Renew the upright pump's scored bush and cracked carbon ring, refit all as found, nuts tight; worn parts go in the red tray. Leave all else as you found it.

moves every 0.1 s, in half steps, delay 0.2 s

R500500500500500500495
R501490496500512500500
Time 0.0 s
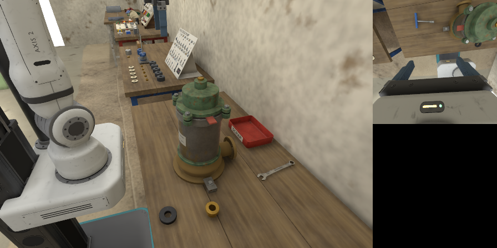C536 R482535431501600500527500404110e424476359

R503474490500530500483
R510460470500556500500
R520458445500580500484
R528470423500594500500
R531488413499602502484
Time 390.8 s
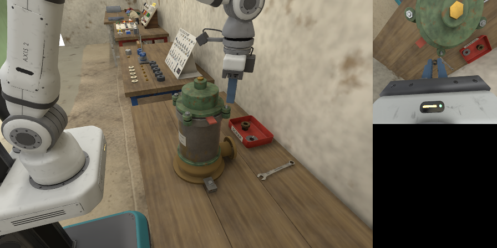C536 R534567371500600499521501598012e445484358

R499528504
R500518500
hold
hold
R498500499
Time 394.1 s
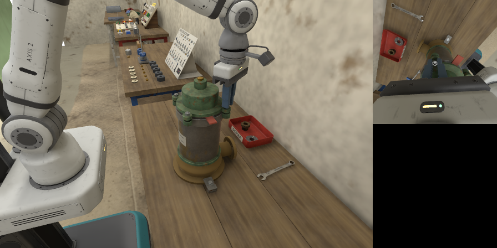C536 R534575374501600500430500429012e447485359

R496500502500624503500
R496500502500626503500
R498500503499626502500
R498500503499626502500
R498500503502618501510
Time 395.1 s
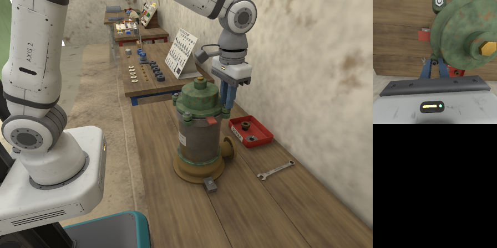C536 R533575375500600500455500589022e447485360

R500500500500452500500
R500500500500404500500
R500500500500380500500
R500500500501380498500
R500498500501378498500
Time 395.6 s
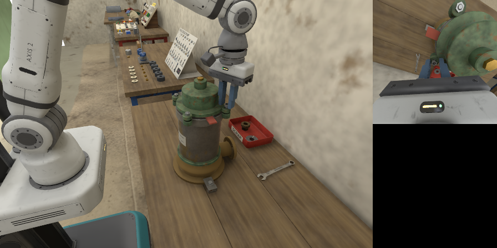C536 R533575375500600500422500562022e447485360

R501498498500378500500
R503500500500380500500
R502500501500380500500
R500498500501378498500
R498498499501378498500
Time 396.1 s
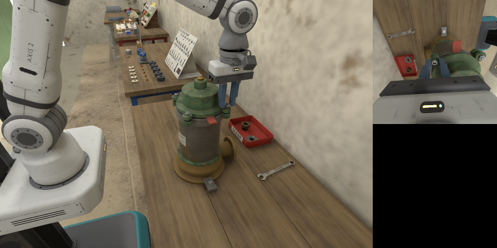C536 R534575375500600500409500459022e447485360

R500500500500380500500
R500500500500380500500
R500500500501378498500
R498500499501378498500
R500500500498380499500
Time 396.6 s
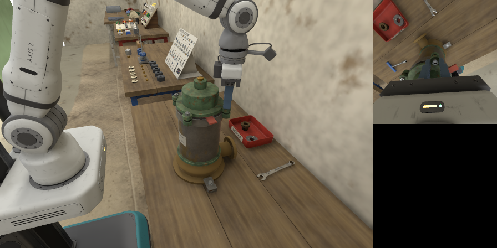C536 R533575375500600500494500400022e447485360

R500500500498380499500
R500500500500378500500
R500498500501378498500
R500500500501380498500
R500500500500380500500
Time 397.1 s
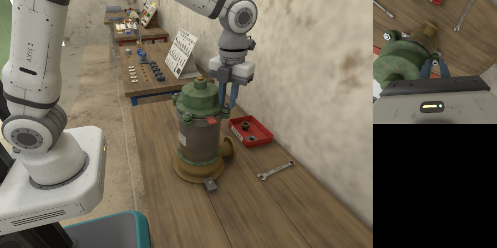C536 R533575375500600500586500449022e447485360

R500500500500378500500
R500500500501378498500
R498498499501380498500
R498498499501388498478
R500500500500428500500
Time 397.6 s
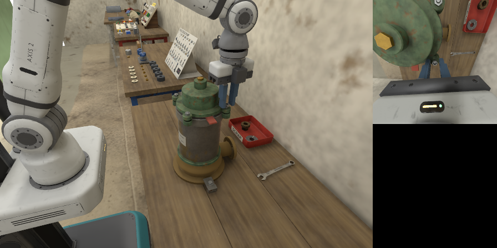C536 R533575375500600500585500553022e447485360

R500500500500472500500
hold
hold
hold
R500500500500508500500
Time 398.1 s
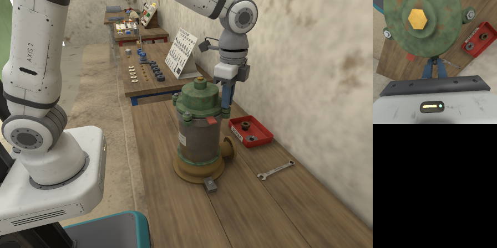C536 R533575375500600500555500584012e447485360

R500500500500548500500
R500500500500594500500
R500500500499620502500
R500500500499624502500
R498500499499624502500
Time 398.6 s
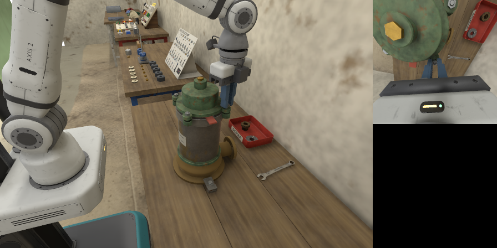C536 R533575375500600501586499551012e447485359

R498500499499624502500
R498500499499624502500
R498500499499624502500
R497500500500624503500
R497500500500622503500
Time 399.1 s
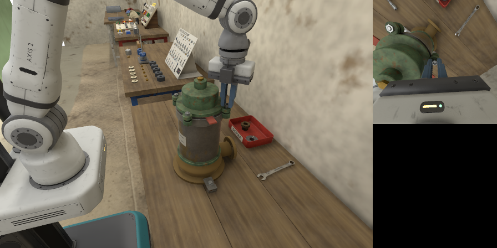C536 R534575375501600500584499445012e447485360

R497500500500622503500
R497500500500624503500
R497500500500624503500
R497500500500624503500
R496500502502624501500
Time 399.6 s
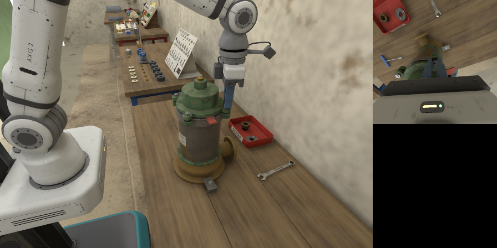C536 R534575374500600500488500401012e447485360

R496500502502624501500
R496500502500624503500
R498500503500624503500
R498500503500624503500
R498500503500624500500
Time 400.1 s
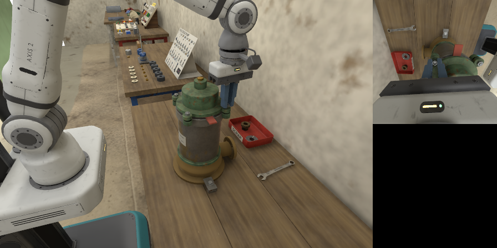C536 R534575374500600500405500468012e447485360

R498500503500624500500
R499500502502624501500
R499500502502624501500
R499500502500616503510
R499500502500574503500
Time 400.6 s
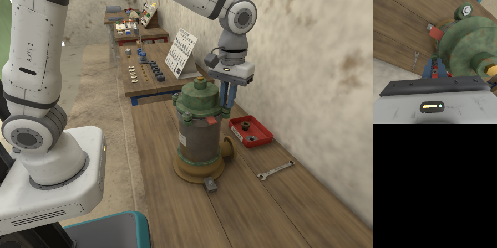C536 R533575374500600500430500571012e447485360

R499500502500530500500
hold
hold
hold
R500500500500450500500
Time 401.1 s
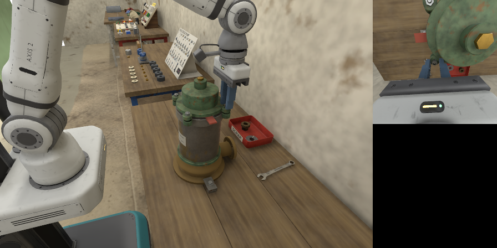C536 R533575375500600500467500595022e447485360

R500500500500400500500
R500500500500378500500
R500500500501376498500
R500498500501376498500
R501498498500376500500
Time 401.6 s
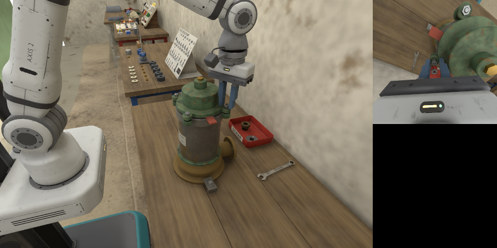C536 R533576375500600500415500553022e447485360

R501500498500376500500
R500500500500376500500
R500498500501376498500
R500498500501376498500
R500500500500376500500
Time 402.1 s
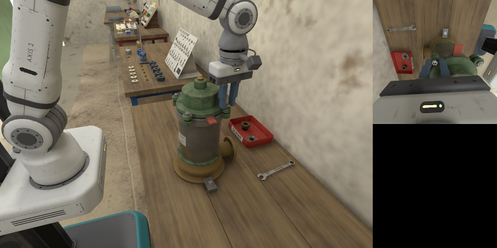C536 R533575375500600500415500447022e447485360

R500500500500376500500
R500500500500378500500
R500500500501378498500
R500500500501376498500
R500500500501376498500
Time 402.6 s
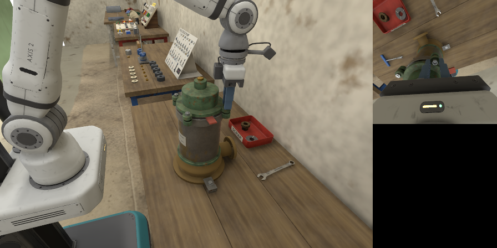C536 R534575375500600500510500400022e447485360

R500500500498376499500
R498500499498376499500
R498498499500376500500
R500498500501376498500
R500500500501376498500
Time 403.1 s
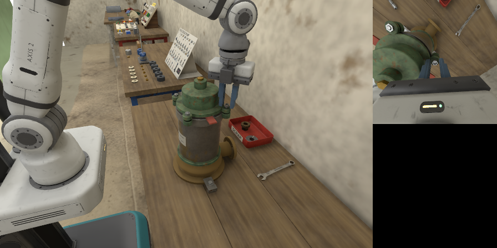C536 R533575375500600500594500465022e447485360

R500500500501376498500
R500500500500378500500
R500500500500386500478
R500500500500426500500
R500498500501470498500
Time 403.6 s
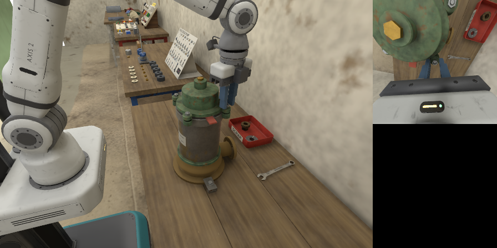C536 R534575375500600500573500568022e447485360

hold
hold
hold
R500500500500508500500
R500500500500550500500
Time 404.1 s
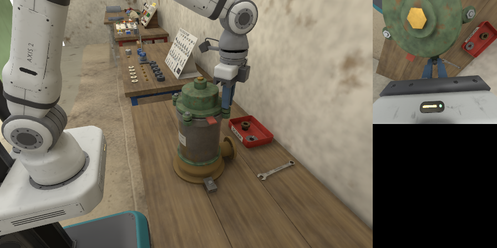C536 R534575375500600500555500583012e447485360

R500500500499596502500
R500500500499618502500
R500500500499622502500
R500500500499624502500
R500500500499624502500
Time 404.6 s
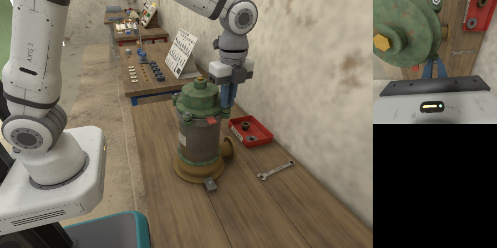C536 R534575375500600500595500531012e447485360

R500500500499624502500
R500500500500624500500
R500500500500624500500
R500500500500624503500
R499500502500624503500
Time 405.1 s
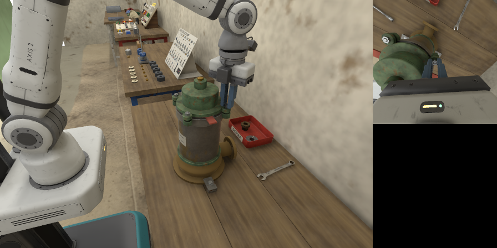C536 R534576375501600500569500428012e447485360

R499500502500624500500
R499500502500622500500
R499500502502622501500
R499500502502624501500
R499500502500624503500
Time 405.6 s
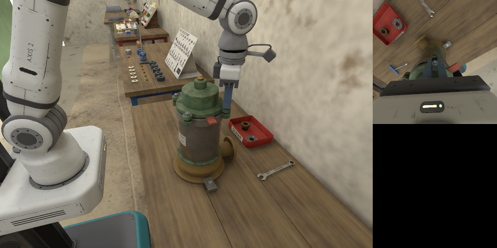C536 R534576375500600500466500406012e447485360

R499500502500624503500
R499500502500624500500
R499500502500624500500
R499500502500624500500
R499500502500624503500
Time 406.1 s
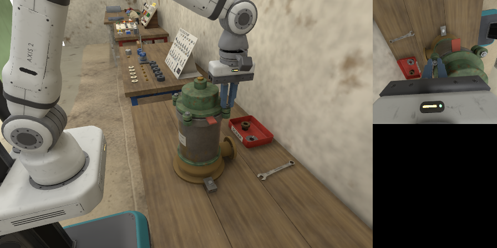C536 R534576374500600500401500490012e447485360

R499500502500624503500
R499500502500624500500
R499500502500616500510
R500500500500574500500
hold
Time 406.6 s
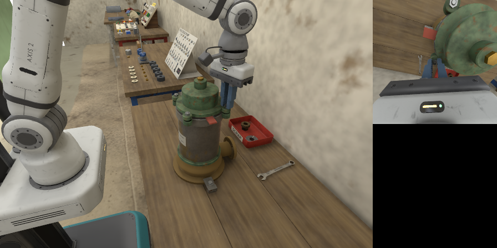C536 R534576375501600500447500585012e447485360

R500500500500504500500
hold
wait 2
R498498499500450500500
R500498500500400500500
R500498500500378500500
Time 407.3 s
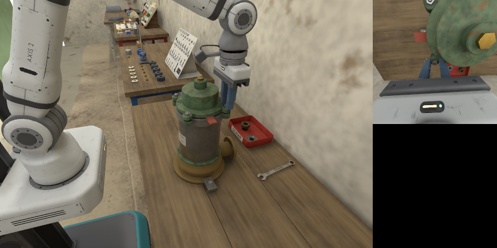C536 R534576375500600500467500594022e447485360

R500500500500376500500
R500500500501376498500
R500500500501376498500
R500498500500376500500
R500500500500376500500
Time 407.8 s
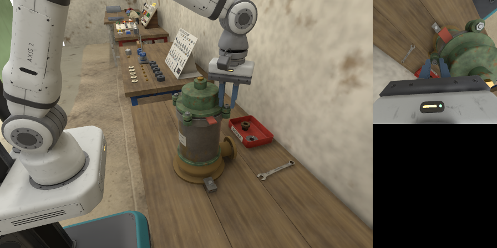C536 R533576375500600500402500522022e447485360

R500500500500376500500
R498500499501376498500
R500498500501376498500
R500500500500376500500
R500500500500376500500
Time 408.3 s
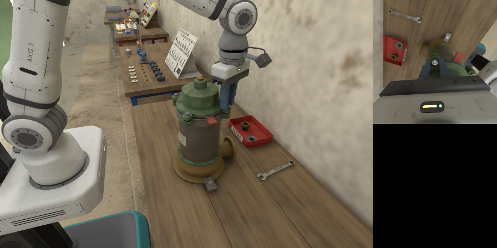C536 R533576375500600500438500422022e447485360

R500500500500376500500
R498498499501376498500
R500500500501376498500
R500500500501376498500
R500500500498374499500
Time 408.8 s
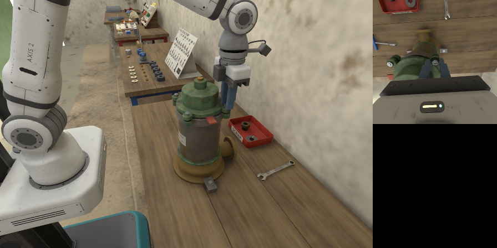C536 R533576375500600500543500410022e447485360

R500500500498374499500
R500498500501376498500
R500500500501376498500
R498500499501376498500
R500500500500376500500
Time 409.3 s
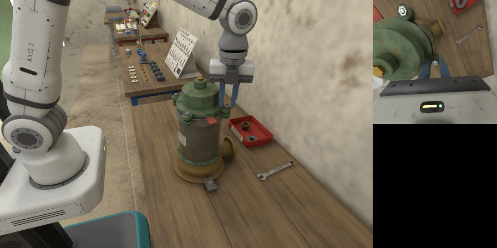C536 R534576375500600500600500500022e448485360

R500498500500384500478
R500500500500426500500
R498500499501472498500
R500500500
R500498500500500500500
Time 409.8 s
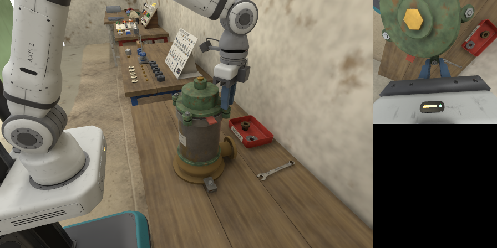C536 R533576375500600500555500583022e448485360

hold
R500498500498508499500
R500498500500550500500
R500498500500594500500
R500498500500618500500
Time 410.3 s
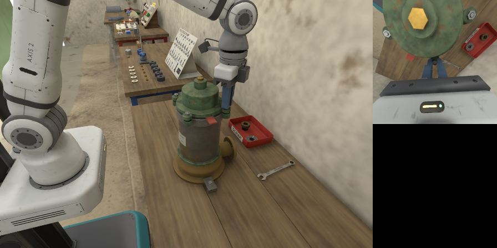C536 R533576375500600500555500583012e447485360

R500498500499624502500
R500498500499624502500
R498498499499624502500
R498498499500624500500
R498498499499624502500
